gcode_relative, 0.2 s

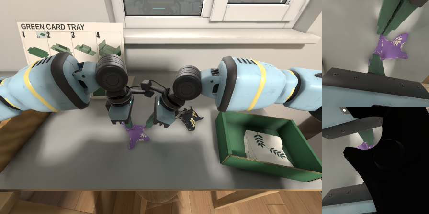R 504 41 797, 2 52 -85, 100 0 2, 2. L 503 116 793, 0 0 -100, -100 -1 0, 0. Base. Head 0 46. Camera 238 0 1154, 70 0 -71, 0 -100 0

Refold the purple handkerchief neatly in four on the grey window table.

T1 G91 G1 X0.0 Y-4.3 Z-0.7 A-1.0 B-0.1 C0.2 S1.0
